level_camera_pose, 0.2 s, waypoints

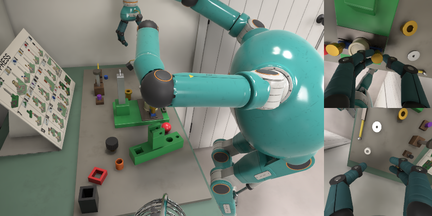R -113 392 991, 0 100 1, -80 0 -61, 51, tips 0 -35 145, 12 34 146, -12 34 146. L -29 508 783, 2 100 0, -37 0 93, 18, tips 0 18 145, 12 -16 146, -12 -18 146. Base. Camera 599, 3 61 80, 100 -5 0
R472598498500600501420500439051t500500500i500500500m500500500 L493627446502600500463500593018t500500500i500500500m500500500 B500500500

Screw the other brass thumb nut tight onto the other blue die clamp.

R472598498501600501420501441051 L493627446502600501434500575026t500504500i500496500m500496500
